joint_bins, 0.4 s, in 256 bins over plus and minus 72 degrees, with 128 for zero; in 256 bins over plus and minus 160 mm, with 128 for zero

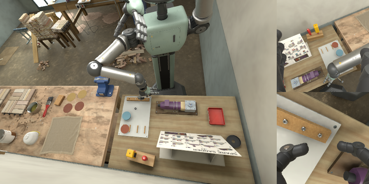R joints 100 46 -122 132 -65 -10 62, 358 -206 53, -1 3 -100, -33 94 3, 44, tips 0 -32 129, 23 102 129, 0 30 131, -23 103 129. L joints 163 -1 -82 80 -78 24 -120, 388 -189 707, 69 -38 -61, -58 -80 -15, 126, tips 0 76 145, 23 -74 147, 0 -74 147, -23 -74 147. Torso joints 794. Base. Camera 901 -93 1087, -50 -15 -85, 5 98 -21

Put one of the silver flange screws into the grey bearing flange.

127 129 127 127 129 127 126 89 128 128 128 128 128 128 128 128 128 128 128 128 128 128 128 128 128 128 128 255 128 128 128 128 128 128 128 128 128 128 128 128 128 128 128 128
